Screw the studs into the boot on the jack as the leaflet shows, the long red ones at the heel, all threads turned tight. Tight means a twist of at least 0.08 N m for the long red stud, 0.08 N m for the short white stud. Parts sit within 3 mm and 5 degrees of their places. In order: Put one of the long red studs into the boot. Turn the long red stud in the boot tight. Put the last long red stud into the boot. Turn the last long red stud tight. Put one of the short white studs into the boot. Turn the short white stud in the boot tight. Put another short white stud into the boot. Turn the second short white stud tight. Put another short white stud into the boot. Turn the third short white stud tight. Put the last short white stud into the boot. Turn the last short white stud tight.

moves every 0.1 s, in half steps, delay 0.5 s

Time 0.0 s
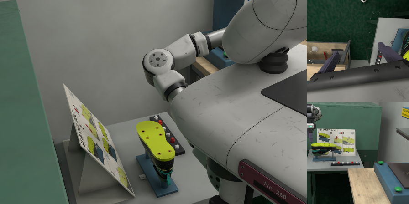C531 R581655526499600500419499441110e498619500

hold
B500499500
B500496502
B499492504
B499488506
B499485507
B499481509
B499477511
B498473513
B498470515
B498467516
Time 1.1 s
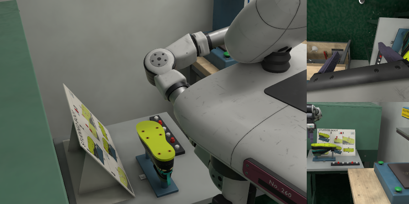C531 R582655527500600500420499440110e499619501

B498465518
B498462519
B498460520
B498457521
B498456522
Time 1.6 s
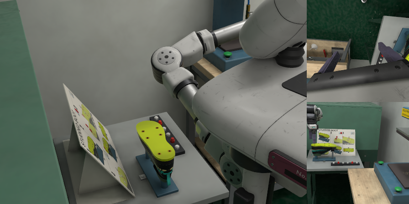C531 R586655534500600500422499438110e504619504

B498454522
B497453522
B497452523
B497452524
B498452524
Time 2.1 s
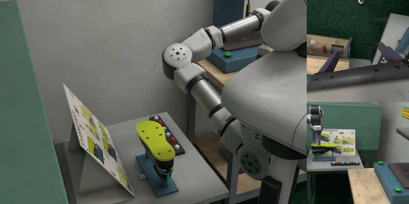C531 R592655544500600500426499433110e512619510

B498453523
B498453523
B498454523
B498455522
B497457521
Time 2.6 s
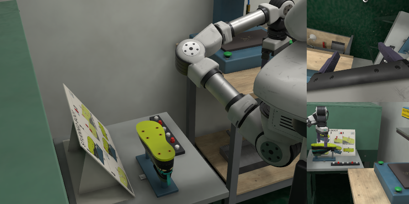C531 R598655559500600500432499427110e522619518

B497458520
B498461520
B498463518
B498466517
B498469515
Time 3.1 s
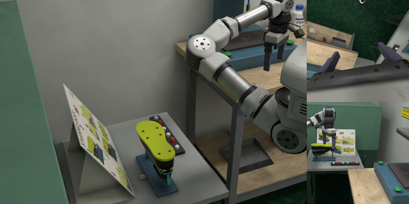C531 R603655573500600500438499421110e530619527

B499472514
B499475512
B499479510
B498483508
B499487507
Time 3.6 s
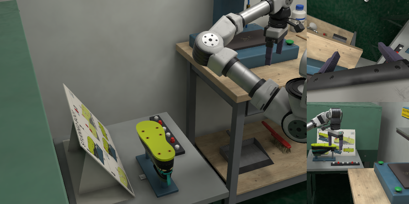C531 R607655587500600500444499417110e537619534

B499490505
hold
hold
hold
hold
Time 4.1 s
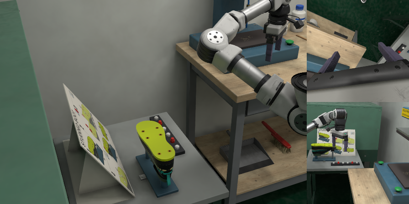C531 R608655595500600499447499415110e541619539

hold
hold
hold
R485508495500496500460
R467516487501492499460
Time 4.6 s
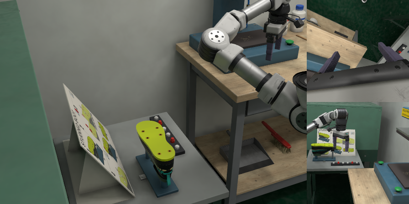C531 R609655596500600500448499414110e542619540

R446526479501488499460
R433530474500484500500
R419538471500480500460
R410542466500478500460
R403546464500476500460
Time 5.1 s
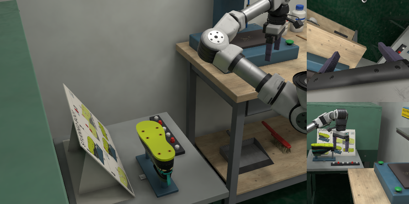C531 R608655596500600500449499414110e541619540

R401546463499476501468
R404546463499476501500e468526411
R404544463499476501500e479500403
R404544463500476500500e486498404
R403544464501476501500
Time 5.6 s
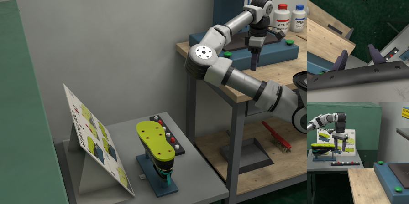C531 R588665588501600501464501407053e530626524

R403546464500478500500
R403546464500478500500
R404544463500476500500
R404544463500476503500
R404544463499476501500
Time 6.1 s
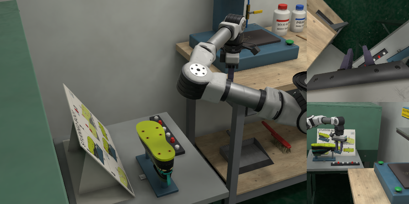C531 R563676579500600500484500401028e523630501

R404546463499476501500
R404546463500476500500
R405548464500478500500
R412558466501478501500
R425570471501478501500
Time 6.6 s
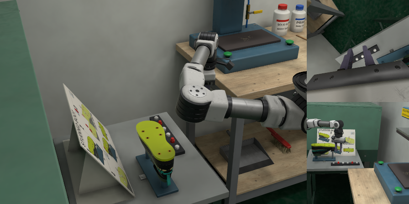C531 R539688569500600500505500400028e521638482

R447576480500480500500
R469572490499484501500
R487558495499490501500
R496542498
R500522500501498501500
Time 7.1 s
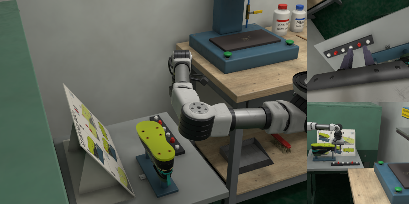C531 R518700561500600500523500403028e522645470

hold
hold
hold
hold
R496524504
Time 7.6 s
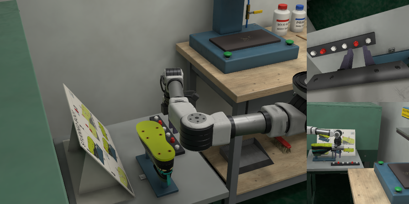C531 R510716558500600500534500406028e522653468

R493548507
R493556507
R494546505
R497534503
R500526503
R500520500
